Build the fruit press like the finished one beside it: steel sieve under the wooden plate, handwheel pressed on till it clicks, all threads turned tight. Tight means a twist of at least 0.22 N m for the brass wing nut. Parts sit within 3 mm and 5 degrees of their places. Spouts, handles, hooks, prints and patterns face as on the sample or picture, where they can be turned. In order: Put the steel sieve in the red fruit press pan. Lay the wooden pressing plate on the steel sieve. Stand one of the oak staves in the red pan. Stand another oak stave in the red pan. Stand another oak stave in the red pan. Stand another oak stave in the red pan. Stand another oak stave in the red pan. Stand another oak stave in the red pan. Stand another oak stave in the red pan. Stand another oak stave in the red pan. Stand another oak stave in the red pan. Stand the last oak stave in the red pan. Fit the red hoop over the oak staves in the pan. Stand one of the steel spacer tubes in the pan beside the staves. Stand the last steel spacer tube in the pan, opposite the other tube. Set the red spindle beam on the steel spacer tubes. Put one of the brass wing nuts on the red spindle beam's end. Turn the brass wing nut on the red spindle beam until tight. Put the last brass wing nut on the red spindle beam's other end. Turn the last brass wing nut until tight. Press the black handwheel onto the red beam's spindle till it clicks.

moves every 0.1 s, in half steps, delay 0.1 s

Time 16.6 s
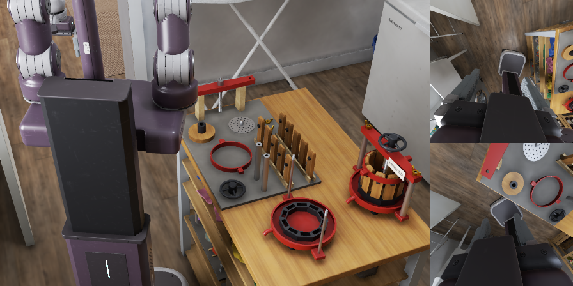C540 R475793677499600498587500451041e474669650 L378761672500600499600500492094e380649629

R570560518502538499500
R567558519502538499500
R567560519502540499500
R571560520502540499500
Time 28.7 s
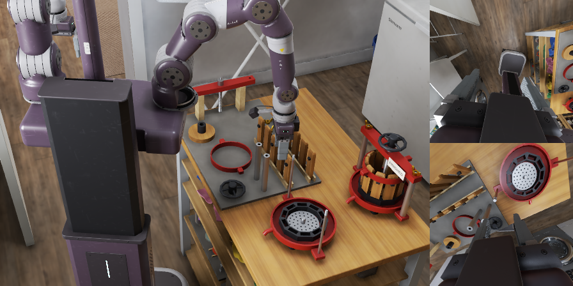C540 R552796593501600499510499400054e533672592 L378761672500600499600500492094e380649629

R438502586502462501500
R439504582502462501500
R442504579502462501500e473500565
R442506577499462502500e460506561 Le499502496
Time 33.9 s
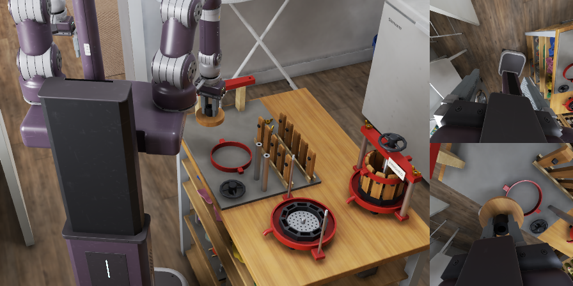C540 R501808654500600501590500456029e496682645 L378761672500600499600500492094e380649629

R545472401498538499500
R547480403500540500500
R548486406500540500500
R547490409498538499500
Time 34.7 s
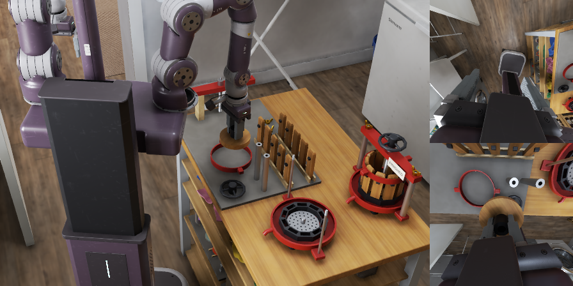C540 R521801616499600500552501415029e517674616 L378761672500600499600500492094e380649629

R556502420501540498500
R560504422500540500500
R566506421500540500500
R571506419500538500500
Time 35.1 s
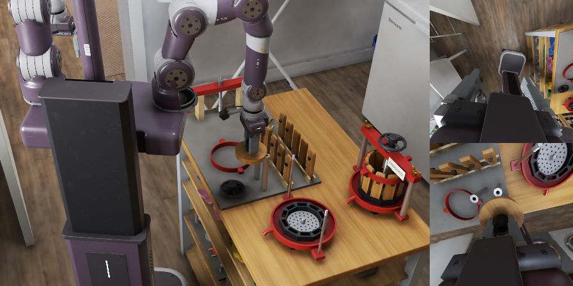C540 R534802600499600500526500404029e525675601 L378761672500600499600500492094e380649629

R576508418501538498500
R578512416501536498500
R580520419499534498500
R578526423498532499500
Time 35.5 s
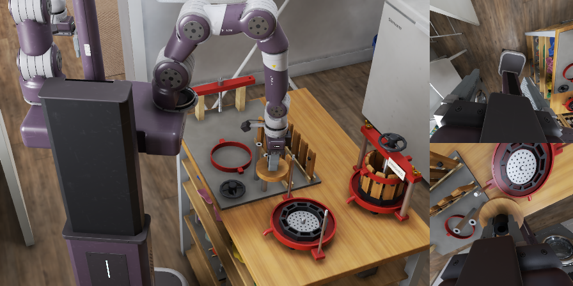C540 R550805583499600501500501400029e531679587 L378761672500600499600500492094e380649629

R579536427498530499500
R577548435499526498500
R568564445499524498500
R554578457499522498500
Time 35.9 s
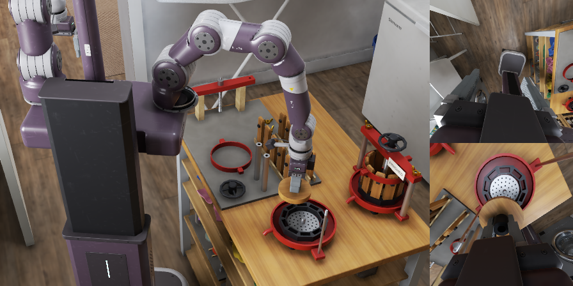C540 R566815569499600501479500402029e539691577 L378761672500600499600500492094e380649629

R535576473499518498500
R517558486499514498500
R504534495
R501512498501504498500
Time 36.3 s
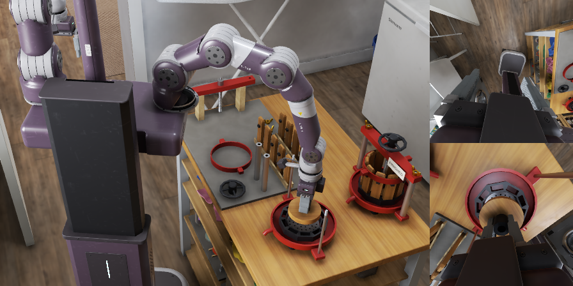C540 R573829564500600500467500405029e545707573 L379761672500600499600500492094e380649629

hold
R498496499500500500500
R498498501
hold
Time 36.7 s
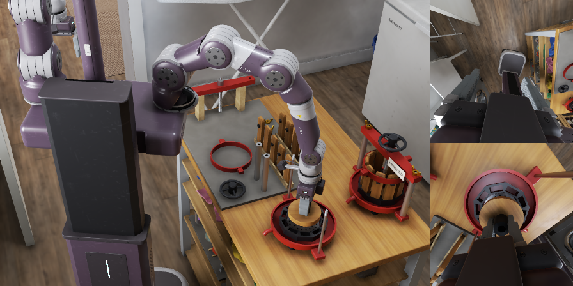C540 R573830564500600500467500406029e545709572 L378761672500600499600500492094e380649629

R499502502
R500512500
R500520500
R498522499
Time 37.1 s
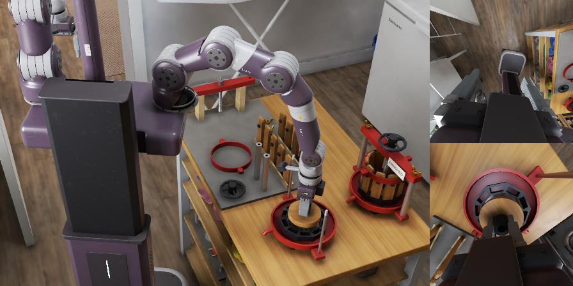C540 R573833564500600500467500406029e545711572 L378761672500600499600500492094e380649629

R498522501
R498520501
R498520501
R500518500
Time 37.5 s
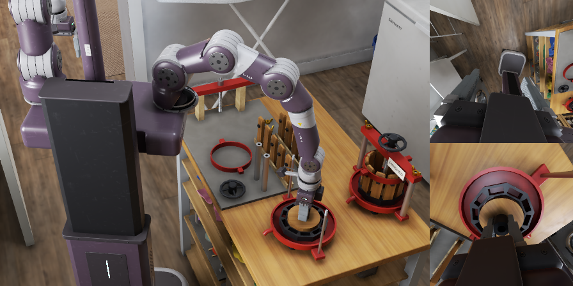C540 R573838564500600500467500406029e546716572 L378761672500600499600500492094e380649629

R498512499
hold
hold
R498500501500500500524
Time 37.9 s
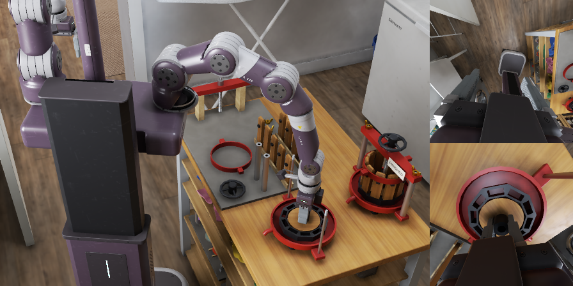C540 R573840564500600500467500406029e546719572 L378761672500600499600500492094e380649629

hold
hold
hold
R498490499
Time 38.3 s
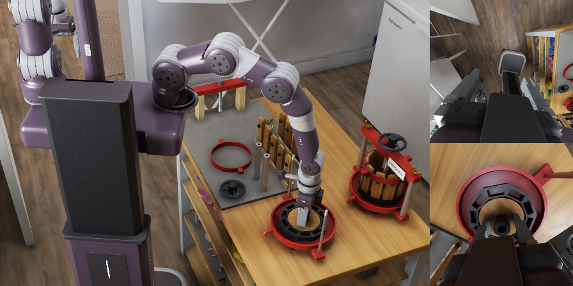C540 R573840564500600500467500406053e546719572 L378761672500600499600500492094e380649629

R498476499
R500454506500504500500
R501432517500512500500
R506424537500520500500
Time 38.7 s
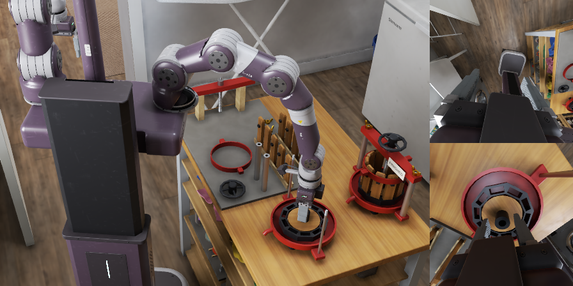C540 R573834565500600500465500406053e546714573 L378761672500600499600500492094e380649629

R511432562500528500500
R515450577502534501479
R517466580502536501500
R516476575502536501500
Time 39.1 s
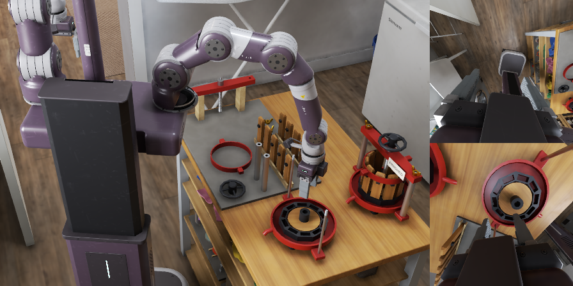C540 R576821578500600500446500416036e545702581 L378761672500600499600500492094e380649629

R513482570502536501500
R512484568502536501500
R511486570502536501500
R512490574500534500500
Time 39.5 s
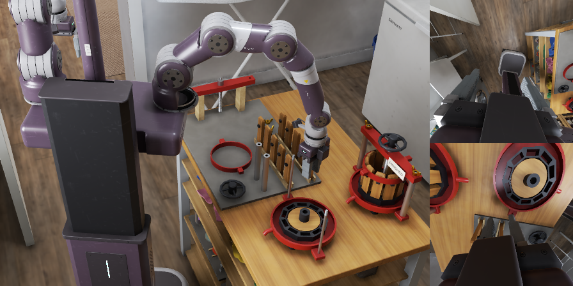C540 R579818593500600500425500434032e546699592 L378761672500600499600500492094e380649629

R514492581501534498500
R514492587502534499500
R515492592502532501500
R512494581502524501500
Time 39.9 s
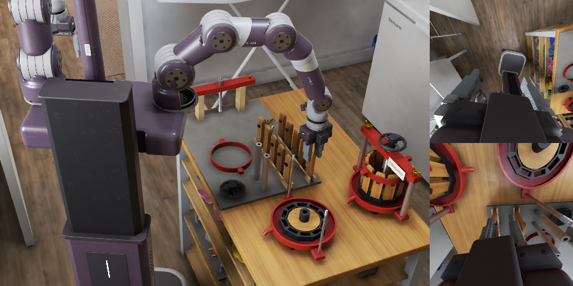C540 R583816610500600500411500454032e546699603 L378761672500600499600500492094e380649629

R508496559502516499500
R503498532502508499500
R501496513
hold
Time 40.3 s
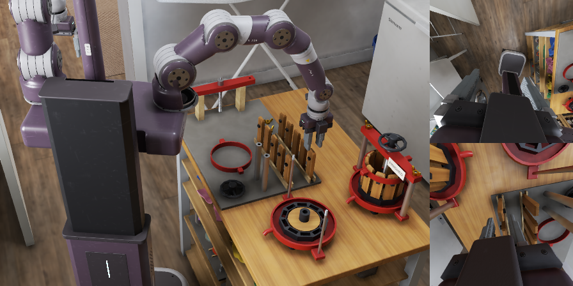C540 R585816621500600500407500464032e546701611 L378761672500600499600500492094e380649629

R499498498500500500500
hold
hold
R497506497
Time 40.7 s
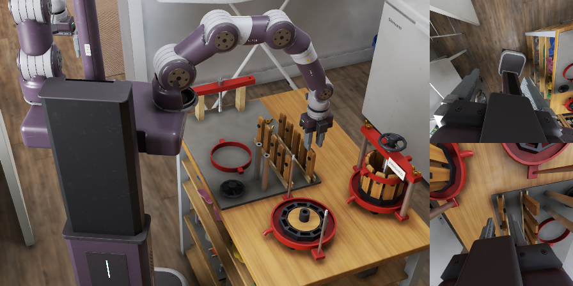C540 R585816621500600500407500464032e546701611 L378761672500600499600500492094e380649629

R497518497
R499532498
R501538498
R499534498
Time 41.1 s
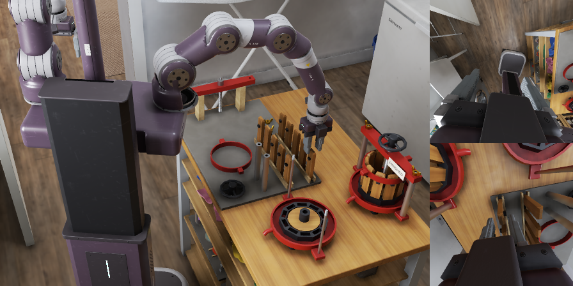C540 R585821621500600500407500464032e547705611 L378761672500600499600500492094e380649629

R496524499500500500490
R496512499
R498502499
hold
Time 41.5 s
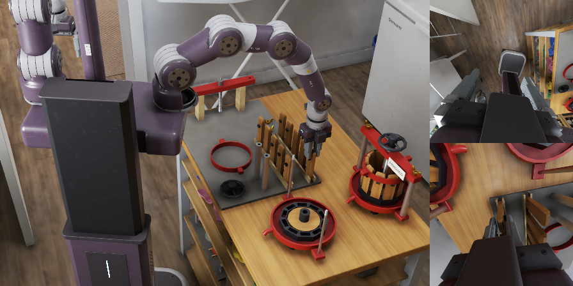C540 R585826621500600500407500464022e548710612 L378761672500600499600500492094e380649629

R499498498501500498478
hold
hold
hold
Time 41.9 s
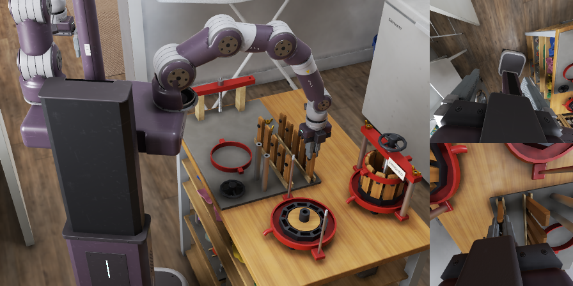C540 R585826621500600500407500464011e548710612 L378761672500600499600500492094e380649629

R498496499
R498484499500500500500
R497468497
R496448491500496500500
R493434479500490500500
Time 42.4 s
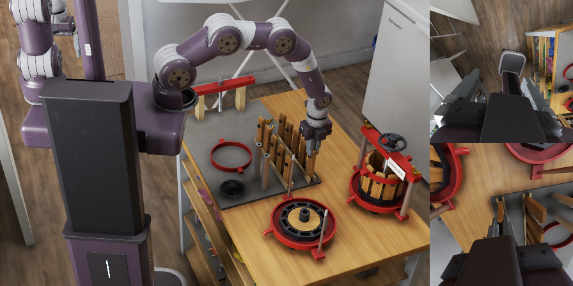C540 R585822621500600500407500464011e547707611 L379761672500600499600500492094e380649629

R490436449500480500500
R484446418499470502500
R483460406499464502500
R485470408498462501500
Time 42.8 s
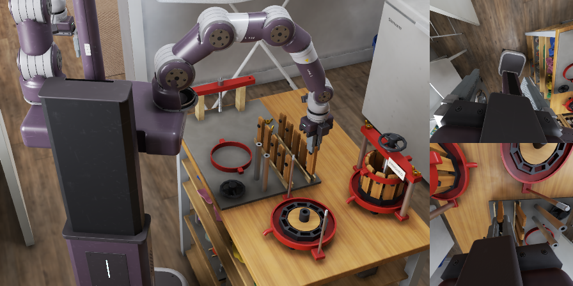C540 R583809609500600501414501448011e544695605 L378761672500600499600500492094e380649629

R483480414498462499500
R483484420498462499500
R486488427498462501500
R487488430498462501500
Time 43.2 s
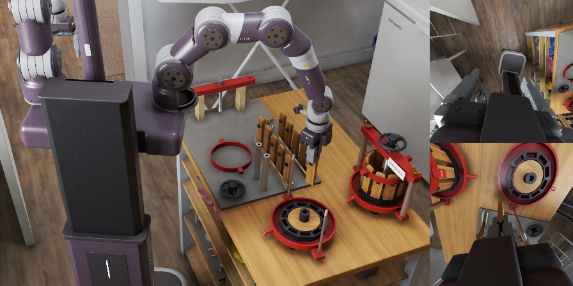C540 R580805591501600501432501427011e542689593 L378761672500600499600500492094e380649629

R487488430498460499500
R487488430498460499500
R486490427498462499500
R484494425499462502500
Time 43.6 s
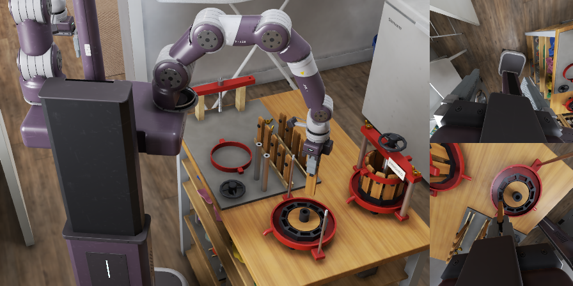C540 R577803577500600500456500410011e540687584 L378761672500600499600500492094e380649629

R484498416499462502500
R484502410498462499500
R483516408498466499500
R485530415498470499500
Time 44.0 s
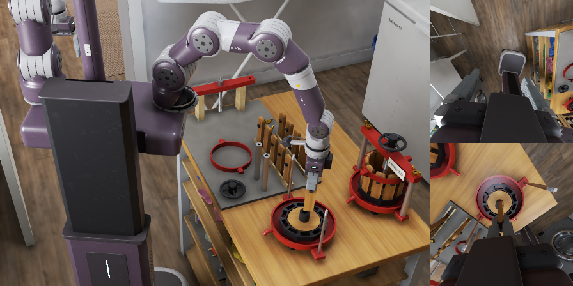C540 R574804559500600501482501402011e538688573 L378761672500600499600500492094e380649629

R490538441498478499500
R494536471498486499500
R496522493498492499500
hold
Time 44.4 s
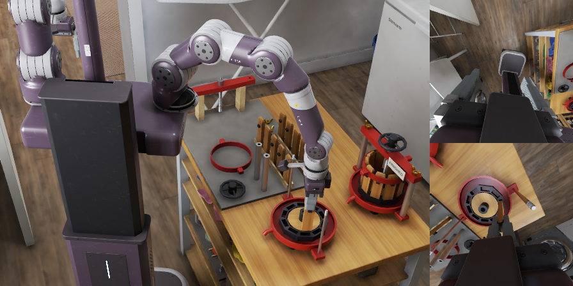C540 R573812548500600501497501400011e538695564 L378761671500600499600500492094e380649629

hold
hold
R498508501500502500500
R499518504
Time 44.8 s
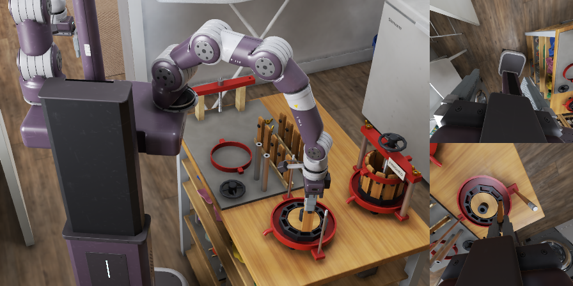C540 R572812548500600500497500400011e539695564 L378761672500600499600500492094e380649629

R499522504
R498522501
R498522501
R498522501
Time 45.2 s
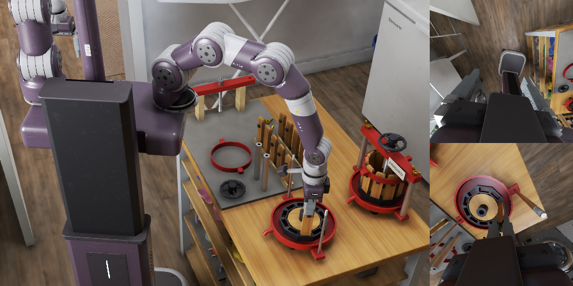C540 R572817549500600500496500400011e540699564 L378761672500600499600500492094e380649629

R498520501
R500516500
R500508500
hold
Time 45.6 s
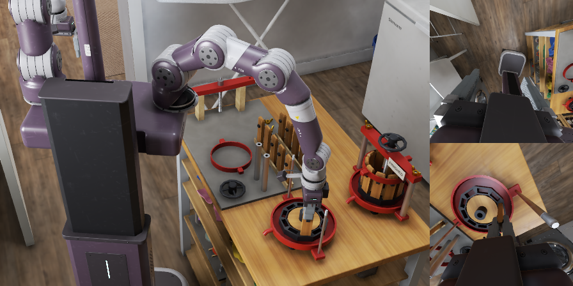C540 R572821549500600500497500400011e541703563 L378761672500600499600500492094e380649629

hold
R498500501500500500521
hold
hold
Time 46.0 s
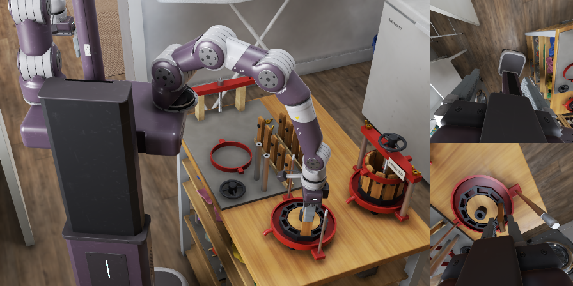C540 R572821549500600500496500400032e541704563 L378761672500600499600500492094e380649629

hold
R498490501
R498474501
R500458506500504500500
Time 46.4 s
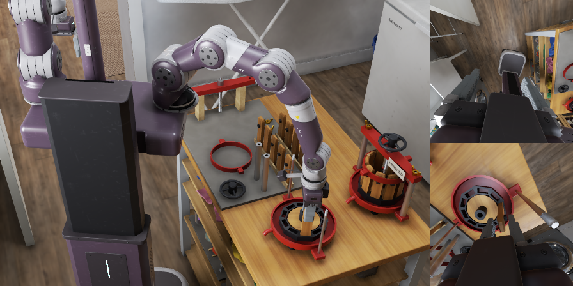C540 R572820549500600500496500400032e541703563 L378761672500600499600500492094e380649629

R507444519500508500500
R514446544500514500500
R521458573500520500500
R523476594500526500500
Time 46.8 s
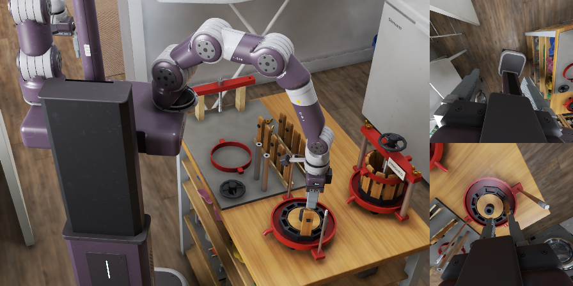C540 R575810555500600500489500401032e540695567 L378761671500600499600500492094e380649629

R522488604500530500500
R516496604502534499500
R509502598502536499500
R501506592502536499500
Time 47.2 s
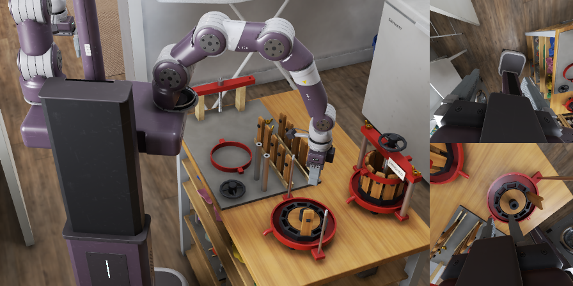C540 R579808576500600500466500406032e542692581 L379761672500600499600500492094e380649629

R494508586502536501500
R491508583502536501500
R488508580502536499500
R481508580502536499500
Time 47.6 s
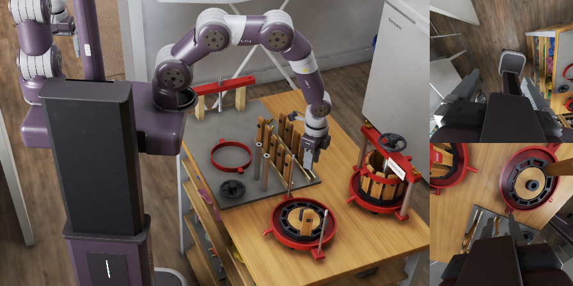C540 R578810594500600499443499418032e543692593 L378761672500600499600500492094e380649629

R477508581502536501500
R470508581502536501500
R463508585502536501500
R454510587500536500500
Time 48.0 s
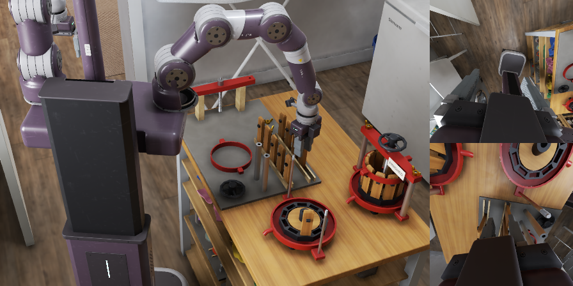C540 R573812612500600500423500436032e542692604 L378761672500600499600500492094e380649629

R447510589501534498500
R442508587502530499500
R439508582502526501500
R443508567502520501500
